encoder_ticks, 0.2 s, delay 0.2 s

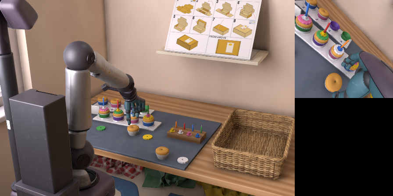R joints 30 6 32 118 8 21 -15, 495 40 90, 0 0 -100, 98 18 0, 65, tips 15 7 125, 24 87 126, 6 87 126, -10 40 66, -21 39 59. Torso joints 521. Camera -892 -821 830, 81 46 -37, 49 -87 -2
2391,2113,2416,3387,2135,2285,1872,65,15,7,125,24,87,126,6,87,126,-10,40,66,-21,39,59,521

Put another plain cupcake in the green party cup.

2385,2120,2411,3397,2122,2269,1884,66,15,6,125,23,87,126,6,87,126,-10,40,66,-21,39,59,521
